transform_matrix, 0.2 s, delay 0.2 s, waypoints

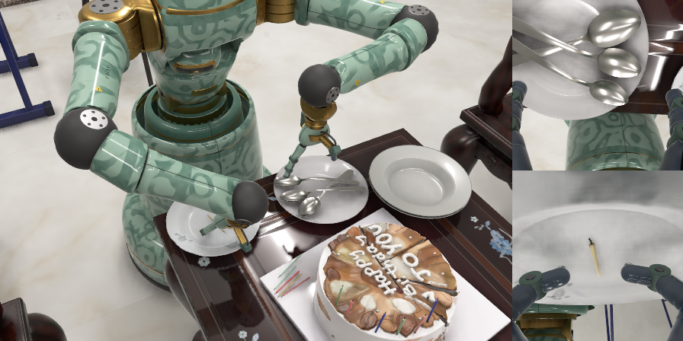R 386 -98 14, -54 -10 -84, 18 -98 0, 28, tips 0 -21 85, 0 18 85. L 404 82 105, 0 0 -100, 0 -100 0, 83, tips 0 50 96, 0 -49 97. Camera 944 -296 728, -64 32 -70, 45 90 0
right matrix: 0.823 0.176 -0.540 0.386 0.148 -0.984 -0.095 -0.098 -0.549 -0.002 -0.836 0.014; gripper: 0.028; thumb: 0.000 -0.021 0.085; index: 0.000 0.018 0.085
left matrix: 1.000 0.001 -0.002 0.404 0.001 -1.000 0.001 0.082 -0.002 -0.001 -1.000 0.105; gripper: 0.083; thumb: 0.000 0.050 0.096; index: 0.000 -0.049 0.097

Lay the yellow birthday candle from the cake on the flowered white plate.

right matrix: 0.826 0.171 -0.538 0.390 0.145 -0.985 -0.091 -0.096 -0.545 -0.003 -0.838 0.069; gripper: 0.044; thumb: 0.000 -0.027 0.084; index: 0.000 0.028 0.085
left matrix: 1.000 0.001 -0.001 0.404 0.001 -1.000 0.001 0.082 -0.001 -0.001 -1.000 0.105
